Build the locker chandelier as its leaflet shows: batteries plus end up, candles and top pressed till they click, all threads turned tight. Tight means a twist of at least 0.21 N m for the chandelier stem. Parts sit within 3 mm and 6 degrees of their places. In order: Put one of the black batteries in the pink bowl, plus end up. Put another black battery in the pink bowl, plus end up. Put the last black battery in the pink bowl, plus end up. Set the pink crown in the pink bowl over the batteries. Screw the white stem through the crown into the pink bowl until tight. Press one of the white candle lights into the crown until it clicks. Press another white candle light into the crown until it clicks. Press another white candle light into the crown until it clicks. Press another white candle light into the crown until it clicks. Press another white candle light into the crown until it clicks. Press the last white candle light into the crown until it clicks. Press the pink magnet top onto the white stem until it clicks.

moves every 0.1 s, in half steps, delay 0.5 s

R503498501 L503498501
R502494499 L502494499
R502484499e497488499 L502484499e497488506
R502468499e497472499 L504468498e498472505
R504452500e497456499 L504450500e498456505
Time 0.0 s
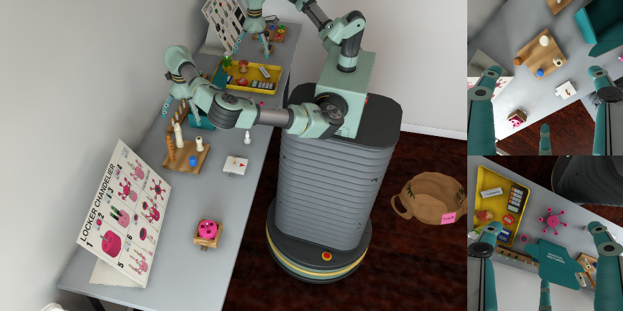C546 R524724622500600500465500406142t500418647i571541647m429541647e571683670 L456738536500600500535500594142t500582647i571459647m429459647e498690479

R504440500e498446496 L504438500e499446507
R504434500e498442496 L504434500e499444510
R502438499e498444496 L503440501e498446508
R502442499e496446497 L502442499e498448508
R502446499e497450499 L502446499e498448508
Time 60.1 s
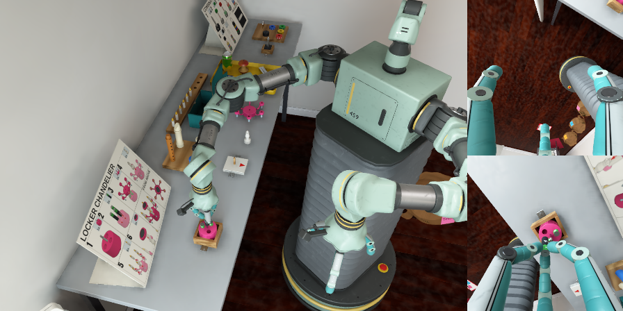C546 R478767437500600500473500596010t500487646i511506646m489506646e501692503 L563704364500600500436500577142t500582647i571459647m429459647e632656372

R502506504
R505516504
R505530504
R505538504
R504536503
R504528503
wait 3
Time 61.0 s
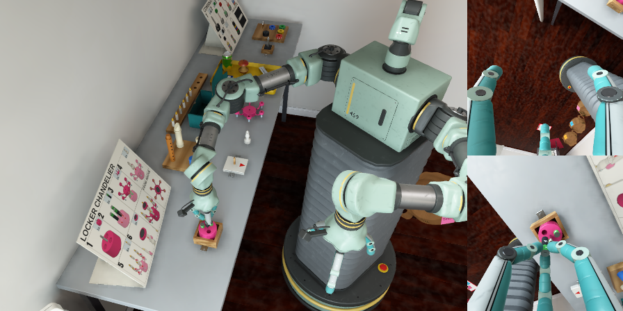C546 R479770437500600500473500596010t500487646i511506646m489506646e501693503 L562704364500600500436500577142t500582647i571459647m429459647e632656372

R502498504
R501502502
R501506502
R501510502
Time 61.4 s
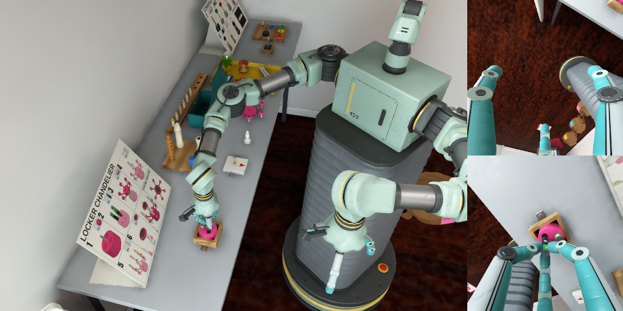C546 R479776437500600500473500596010t500487646i511506646m489506646e502697502 L562704364500600500436500577142t500582647i571459647m429459647e632656372

R502510504
R502510504
R504508503
R502508504i493496497m509496496
R502508504
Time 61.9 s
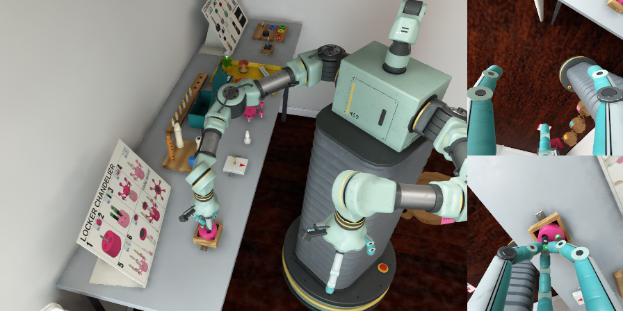C546 R479777437500600500473500596010t500487646i511506646m489506646e502698502 L562704364500600500436500577142t500582647i571459647m429459647e632656372

R502510504
R504510503
R504510503
R501510502
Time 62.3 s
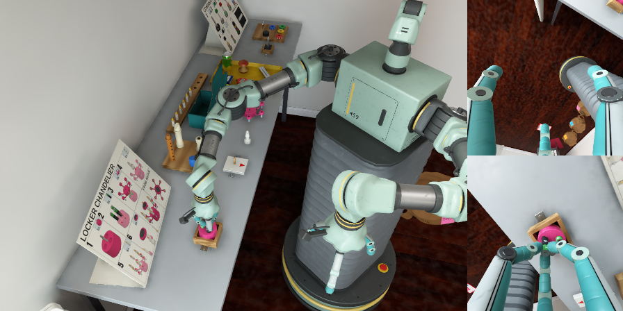C546 R479779437500600500473500596010t500487646i511506646m489506646e502699501 L562704364500600500436500577142t500582647i571459647m429459647e632656372

R501510502
R502508504
R504508503
R502508504
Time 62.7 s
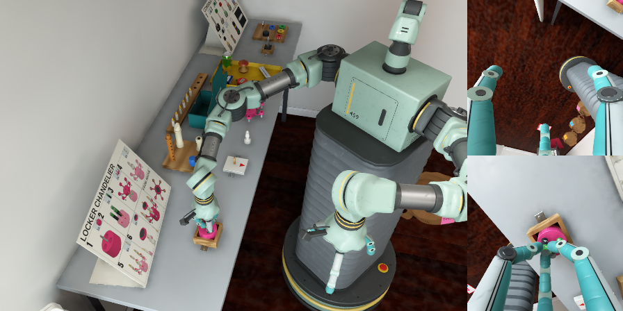C546 R479781437500600500473500596010t500487646i512506647m489507646e503701501 L562704364500600500436500577142t500582647i571459647m429459647e632656372

R502510504
R502510504
R504510503i492496496m508496496
R502508504
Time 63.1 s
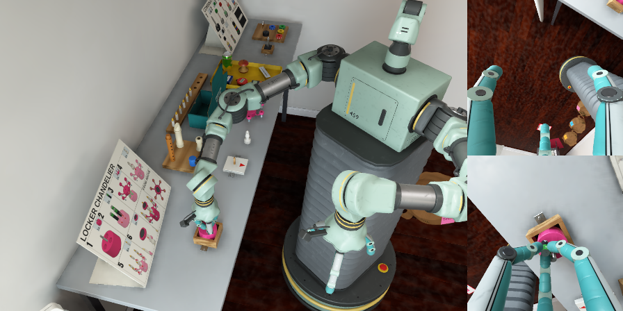C546 R479784437500600500473500596010t500487646i512506647m489507646e503702501 L562704364500600500436500577142t500582647i571459647m429459647e632656372

R502504504
hold
hold
R502496504t500504499i494497497m506497497
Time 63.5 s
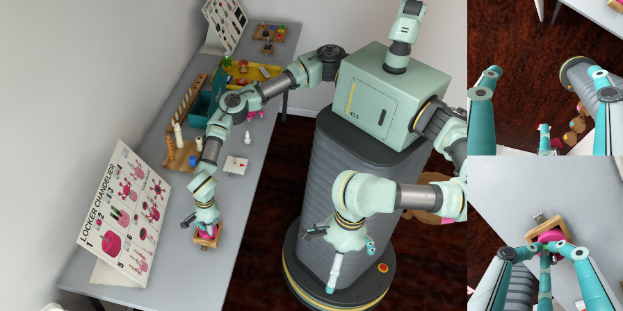C546 R479785437500600500473500596010t500487646i512506647m489507646e503703500 L562704364500600500436500577142t500582647i571459647m429459647e632656372

R502492504t500501499i498499499m502499499
R502482504t500499500i501500500m499500500
R502470504t500498500i502501500m498501500
R504452507498500501500t500497500i503502500m497502500
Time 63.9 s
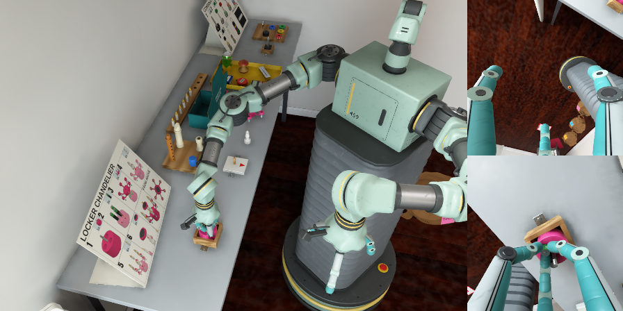C546 R479787437500600500473500596010t500487646i512506647m489507646e504704500 L563704364500600500436500577142t500582647i571459647m429459647e632656372

R506440519t500496500i504502500m497502500
R512438551t500488500i510507500m490506500
R516446584500498500500t500480501i516510500m483510500
R522454611t500475500i521513499m478513500
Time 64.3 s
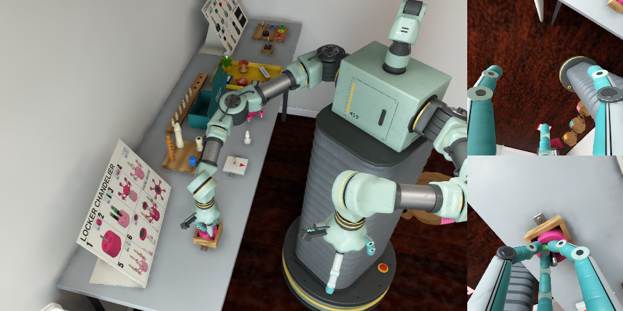C546 R479785437500600500473500596012t500486646i513507647m488507647e504704500 L562704364500600500436500577142t500582647i571459647m429459647e632656372

R524460624500496500500t500476500i522513500m477513500
R527464629502496499500
R527466629502494499500i509505500
R527466629
